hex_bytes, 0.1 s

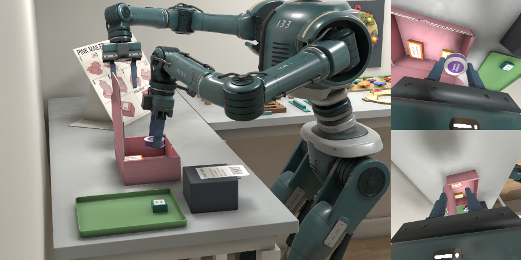R -211 384 1849, 10 93 -36, 97 -1 24, 44. L -113 475 1595, -17 98 -5, 23 -1 -97, 51. Base. Camera 1384, -1 27 96, 100 2 0

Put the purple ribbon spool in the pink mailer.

80080080080080080098C8426FF80A8008008008F1800800800
